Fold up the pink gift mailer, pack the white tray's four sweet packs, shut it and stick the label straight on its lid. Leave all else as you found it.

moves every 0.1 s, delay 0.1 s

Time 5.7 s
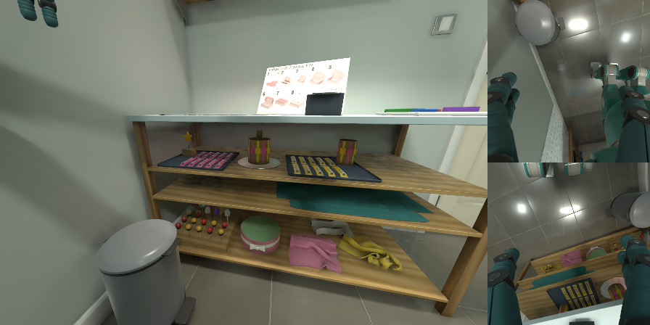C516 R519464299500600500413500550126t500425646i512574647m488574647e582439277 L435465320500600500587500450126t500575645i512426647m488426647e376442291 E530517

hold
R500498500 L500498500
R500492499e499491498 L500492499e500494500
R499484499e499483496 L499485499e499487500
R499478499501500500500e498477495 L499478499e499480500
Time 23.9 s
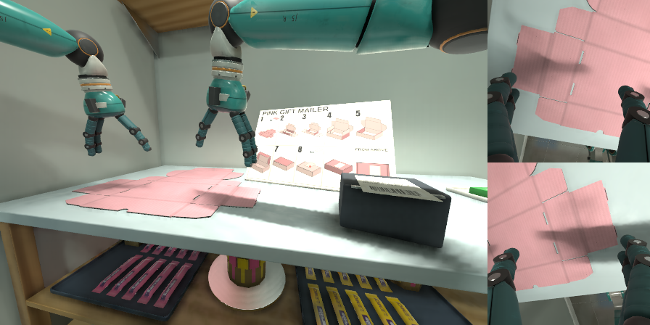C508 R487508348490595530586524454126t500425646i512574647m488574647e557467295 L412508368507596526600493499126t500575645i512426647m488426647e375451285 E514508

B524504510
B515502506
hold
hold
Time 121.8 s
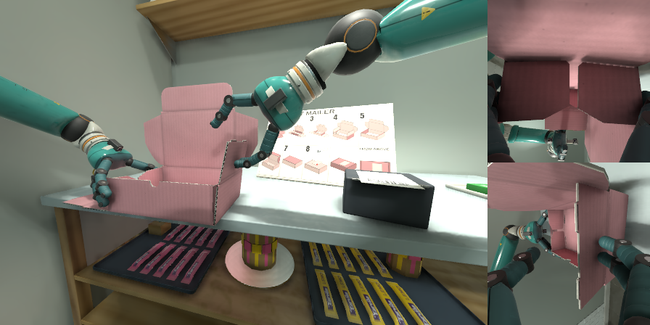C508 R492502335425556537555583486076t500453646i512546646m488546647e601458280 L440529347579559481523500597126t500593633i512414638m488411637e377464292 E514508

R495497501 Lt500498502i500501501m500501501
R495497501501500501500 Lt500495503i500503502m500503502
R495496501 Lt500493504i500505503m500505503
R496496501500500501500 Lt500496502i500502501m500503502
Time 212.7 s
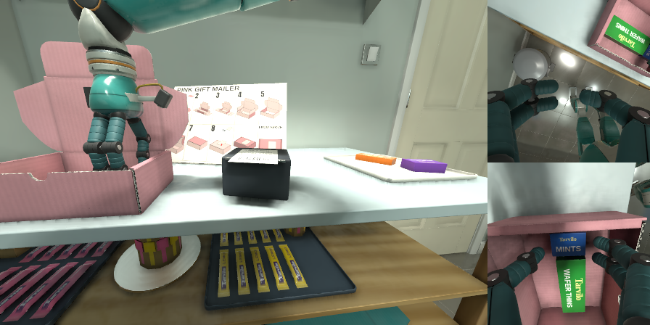C514 R448518323500600500510500400062t500460645i512539646m488539646e521442327 L396488276503598517588490546024t500521630i512480631m488480631e372437195 E472514

R515464485
R526468479t500499500i500501500m500502500
R535474481
R541481490500501500500
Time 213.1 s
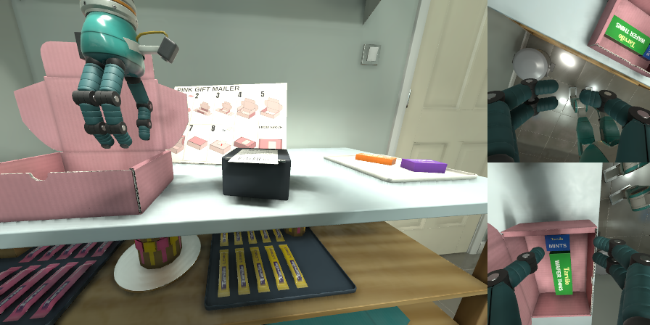C514 R458504316500600501510501400064t500459645i512540646m488540646e531432326 L395488276503598517588489546024t500521630i512480631m488480631e372437195 E472514

R545490501499502500500e544490503
R549497510499503499500t500499500i500501500
R552500515499503499500
R553501516500503499500i500501500m500501500
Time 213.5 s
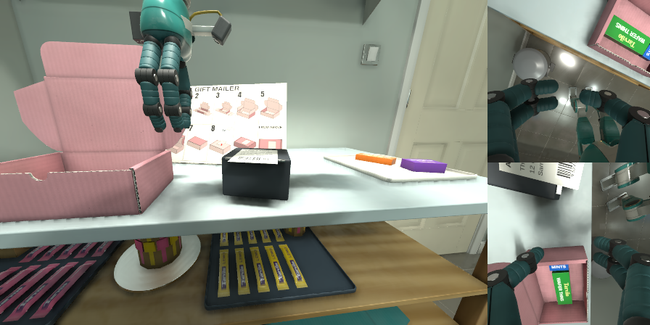C514 R479501319500600500506500400065t500458645i512540646m488540646e552430328 L395488276503598517588489546024t500521630i512480631m488480631e372437195 E472514

R552501516500503500500
R552501516500503500500t500499500i500501500e554505491
R553500516500503499500
R552500516500503499500t500499500i500502500m500501500
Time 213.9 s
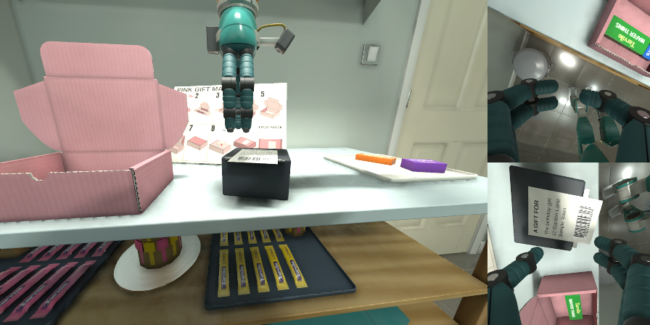C514 R502501325499600500501500400066t500458645i512541646m488541646e576433324 L396488276503598517588489546024t500521630i512480631m488480631e372437195 E472514

R552501516499503499500
R552501516500503499500t500499500m500501500
R552501516500503499500
R552500516500503500500t500499500m500501500
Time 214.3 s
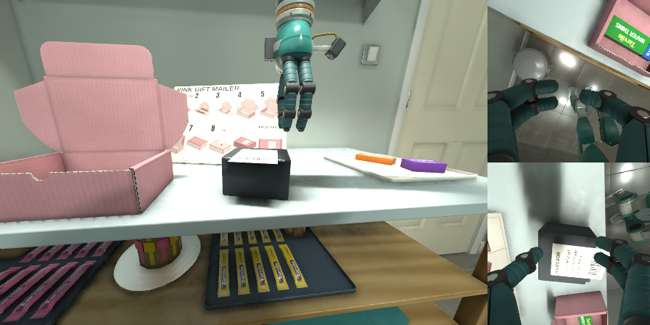C514 R522502331500600500497500400068t500457645i512542646m488541646e592439318 L395488276503598517588489546024t500521630i512480631m488480631e372437195 E472514

R552500516500503500500
R552501516500503499500t500499500i500501500m500502500
R552501517500503499500
R552501517500503499500t500499500
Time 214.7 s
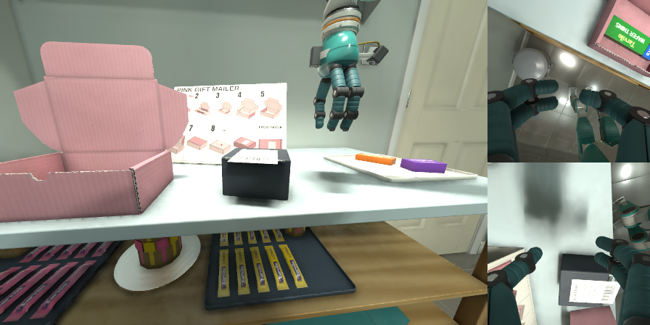C514 R547502339499600500492500400069t500456645i512543646m488543646e612448303 L395488276503598517588489546024t500521630i512480631m488480631e372437195 E472514

R552500516500503499500e522515474
R552501516500503500500t500499500i500501500e519517476
R551501516500503500500e515512478
R552501516500503499500t500499500i500501500m500501500e513509479
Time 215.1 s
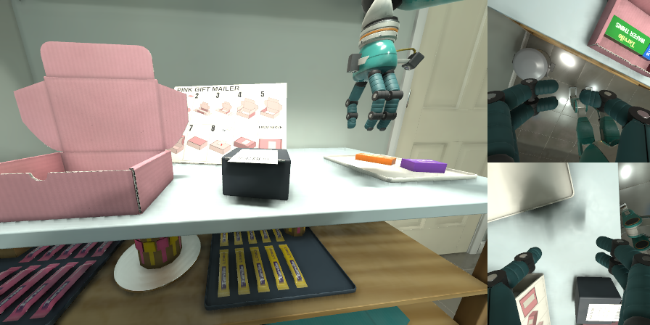C514 R569502346499600499488499401071t500455645i512543646m488543646e620454292 L396488276503598517588489546024t500521630i512480631m488480631e372437195 E472514

R553501516501503499500e510508482
R552500516501503499500t500499500i500501500e507507487
R552500516500503499500e505504490
R552500516500503500500t500499500i500502500m500501500e503502494
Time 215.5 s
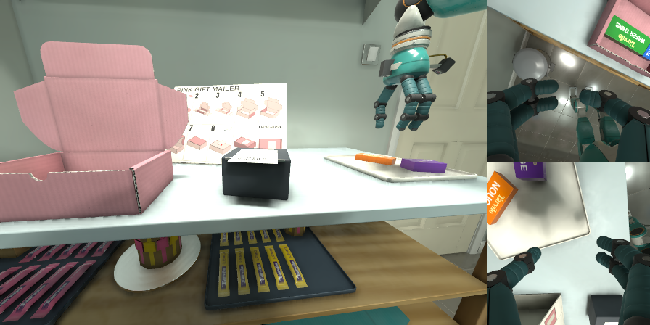C514 R592503352499600500484500401072t500455645i512544646m488544646e624457286 L396488276503598517588489546024t500521630i512480631m488480631e372437195 E472514

R552501517500503500500e501500497
R552501516500503499500t500499500m500502500e499499502
R552501516500503499500e498499504
R548500516501503499500
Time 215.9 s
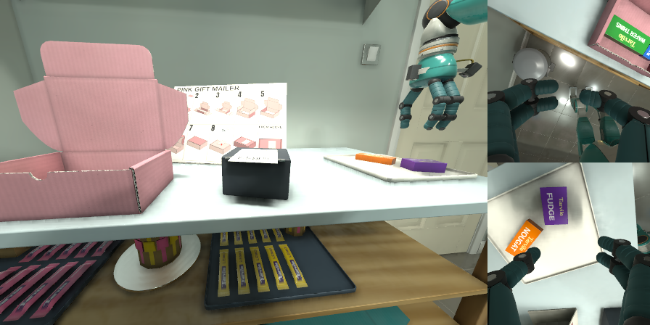C514 R615503359499600499479499402074t500454645i512545646m488545646e624457286 L396488276503598517588489546024t500521630i512480631m488480631e372437195 E472514

R529500510
R510500504
R500500501
hold
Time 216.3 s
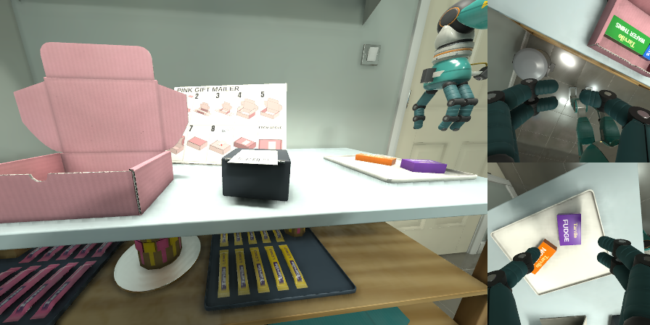C514 R623503361500600500478499402074t500454645i512545646m488545646e623456288 L396489276503598517588490546024t500521630i512480631m488480631e372437195 E472514

R500502500t500501500i500499500m500499500
R500514501t500505500i500496500m500496500
R500528500t500504500
R501534499t500504500
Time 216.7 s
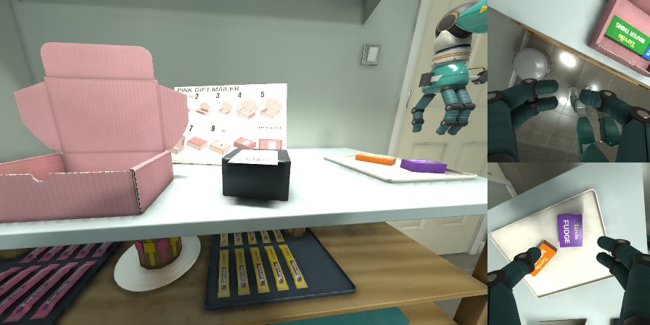C514 R623507362500600500478500402070t500456645i512543646m488544646e623456288 L396489276503598517588490546024t500521630i512480631m488480631e372437195 E472514

R501533499t500509499i500492500m500492500e501504500
R501530499t500503500i500498500m500497500e501505500
R500527500t500499500m500500501e500503502
R500524500i500502500e500503502
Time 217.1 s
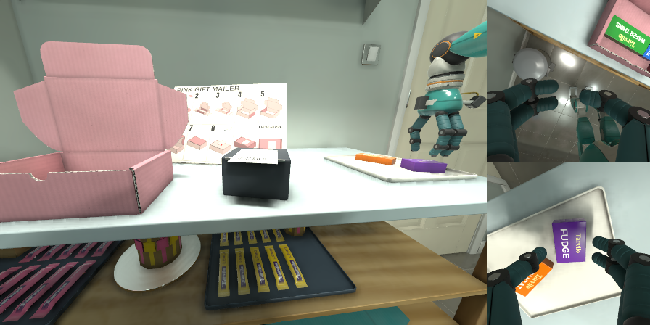C514 R623521361500600500478500402059t500462645i512538646m488538646e623457287 L396488276503598517588490546024t500521630i512480631m488480631e372438195 E472514

R500522500m500502500
R500512500
R500504500
hold
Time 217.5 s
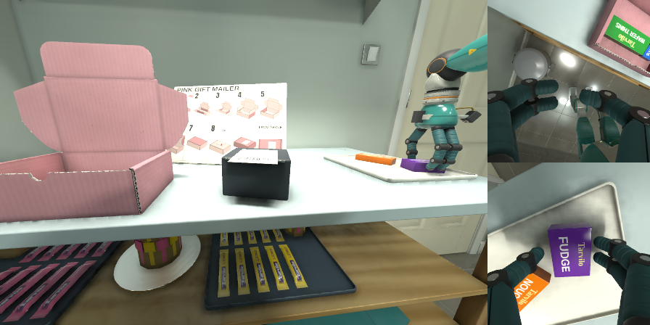C514 R623528361500600500478500402064t500459645i512540646m488541646e623458288 L395488276503598517588490546024t500521630i512480631m488480631e372437195 E472514

R500500500
Rt500505500i500496500m500496500
Rt500502500i500498500m500497500
Rt500507500i500495500m500495500
Rt500502500i500498500m500497500
Rt500505500i500496500m500496500
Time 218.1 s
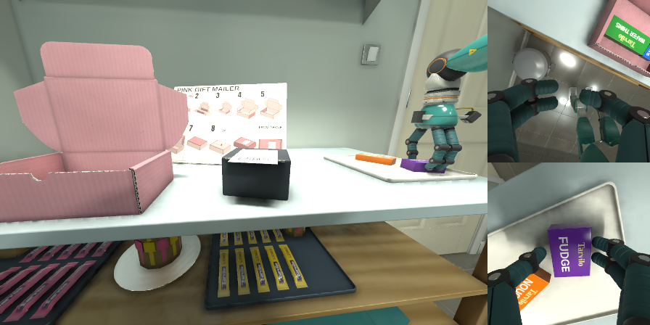C514 R623528361500600500478500402055t500464645i512536646m488537646e623458288 L396488276503598517588490546024t500521630i512480631m488480631e372437195 E472514

Rt500502500
Rt500504500
Rt500509498i500493499m500493499
Rt500501500i500499500m500499500
Rt500506499i500495499m500494499
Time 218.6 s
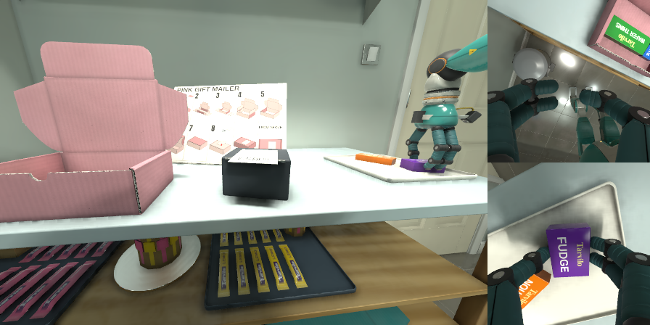C514 R623528361500600500478500402047t500469645i512533646m488533646e623458288 L396488276503598517588490546024t500521630i512480631m488480631e372437195 E472514

Rt500512497i500490498m500490498
Rt500517496i500487498m500486498
hold
Rt500517496i500486498m500486498
Rm500486497
hold
Rt500517495
hold
R500497500
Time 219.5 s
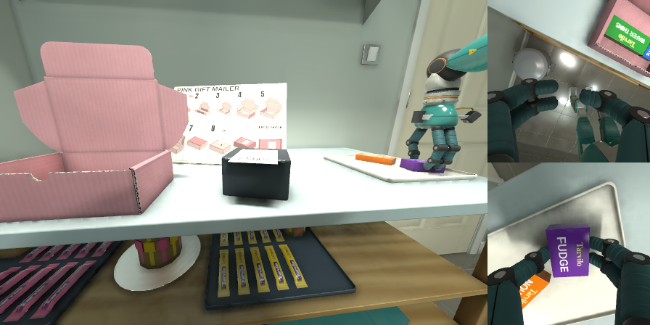C514 R623528361500600500478500402045t500470645i512531646m488531647e623458288 L396488276503598517588490546024t500521630i512480631m488480631e372437195 E472514

R500481499
R500464497
R501455496
R500454495e501498498
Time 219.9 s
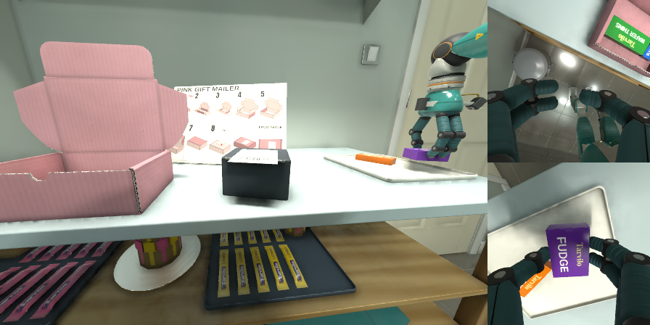C514 R623515360500600500478500402045t500470645i512531647m488531647e624457286 L396488276503598517588490546024t500521630i512480631m488480631e372437195 E472514

R495457495e500499500
R489463495e500500499
R480472493499499500500
R470481491499498500500
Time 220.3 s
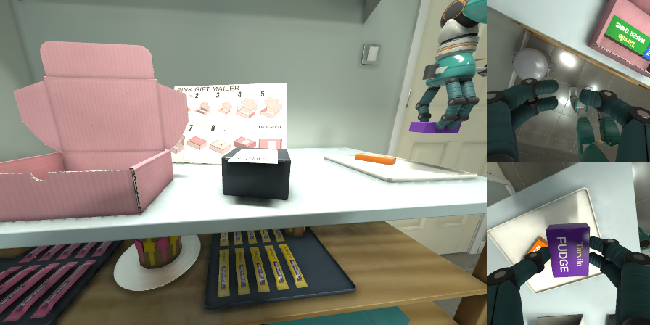C514 R619500358500600500478500402045t500470645i512531647m488531647e624456285 L396488276503598517588490546024t500521630i512480631m488480631e372437195 E472514

R460491489500498500500
R452498487500498500500
R448501486500498500500e499502503
R447501486499497501500e497502508
